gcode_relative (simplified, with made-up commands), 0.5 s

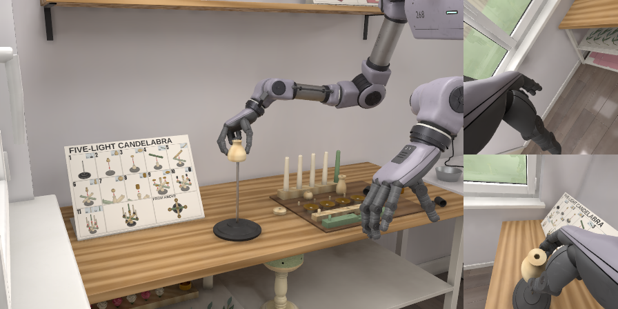R 484 -341 268, 5 46 -88, 97 -24 -7, 46, tips 15 15 124, 23 76 125, 5 77 125, -12 43 56, -28 40 51. L 318 326 303, -15 17 -97, -99 4 16, 96, tips 15 12 123, 26 -105 124, 5 -106 125, -16 -106 122, -40 -102 103. Base. Camera 735 994 618, -17 -95 -26, -98 17 0

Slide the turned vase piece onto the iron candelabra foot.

T1 G91 G1 X0.8 Y-0.1 Z11.7 A0.0 B0.0 C0.0 S31.1
T1 M100 (thumb) 0.9 -2.3 1.0
